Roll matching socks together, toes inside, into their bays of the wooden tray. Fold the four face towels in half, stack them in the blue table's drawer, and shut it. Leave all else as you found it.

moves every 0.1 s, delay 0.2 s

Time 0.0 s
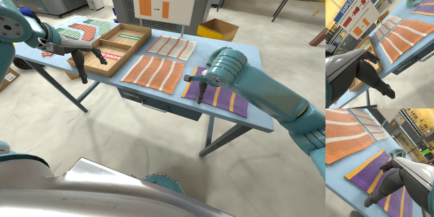C558 R543593331500600500529500596096t515488623i521606624m504606625e595564268 L434569334500600500471500404096t515512623i521394624m504394625e377560275 E517557

hold
E500490
E500465
E499433
E499408
E499400
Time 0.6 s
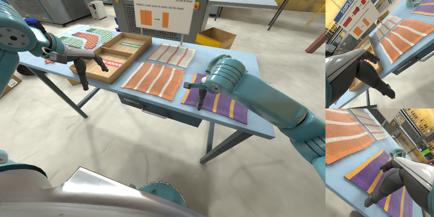C553 R543595329500600500529500596096t515488623i521606624m504606625e595565267 L434571333500600500471500404096t515512623i521394624m504394625e378562274 E517552

E499413
E499443
hold
hold
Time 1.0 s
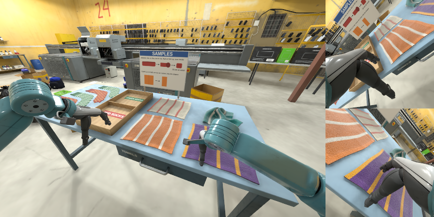C530 R542605327500600500529500596096t515488623i521606624m504606625e595575264 L434580330500600500471500404096t515512623i521394624m504394625e377572271 E517529

hold
hold
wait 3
R500496500e502491500 L500496500
R500490500e504477499 L500490499e497486497
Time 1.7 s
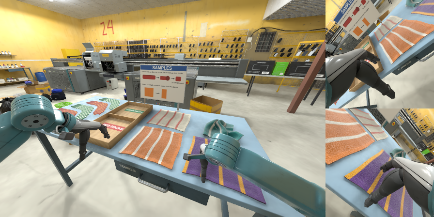C526 R542606327500600500529500596096t515488623i521606624m504606625e595576264 L434582330500600500471500404096t515512623i521394624m504394625e377573271 E517525

R500482499e503467497 L499483499501500500500e495476494
R500477499501500500500e502462496 L499478499e495470494
R500474499e501461496 L500474499e496467496
R500475500e500464495 L500474500e497469497
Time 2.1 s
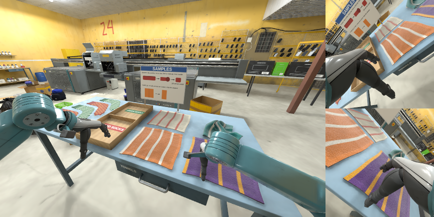C526 R543605328500600500529500596096t515488623i521606624m504606625e596572266 L434581331500600501471501404096t515512623i521394624m504394625e377571272 E517525

R500478500e498468495 L500478500e499473497
R500480500e498471495 L500480500e499477497
R500481500e497474495 L501482500e500480497
R500479500e497472495 L501479500e501479498
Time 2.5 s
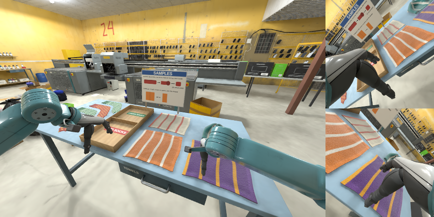C526 R544604333500600501529499596096t515488623i521606624m504606625e598565268 L435580336500600501471501404096t515512623i521394624m504394625e377567275 E517525

R500479500e497471495 L500479500e501479498
R500480500e497472495 L500480500e501480498
R500481500e497473495 L500480501e502481499
R501479500e497472495 L500479501e502480499
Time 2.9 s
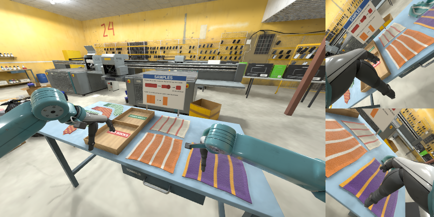C526 R545604337500600501529499596096t515488623i521606624m504606625e598560270 L437580340500600501471501404096t515512623i521394624m504394625e379566278 E517525

R500479500e497471496 L500479500e502480499
R500481500499500500500e496473496 L500481501e502481499
R500485501e496475496 L500485501e501481498
R500491501e497480497 L501490501e500484497
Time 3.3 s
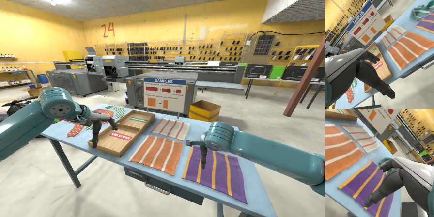C526 R546605341500600501529499596096t515488623i521606624m504606625e597558271 L438580344500600501471501404096t515512623i521394624m504394625e381567281 E517525

Re499488498 L501496500499500500500e500492499
L500500500
hold
hold
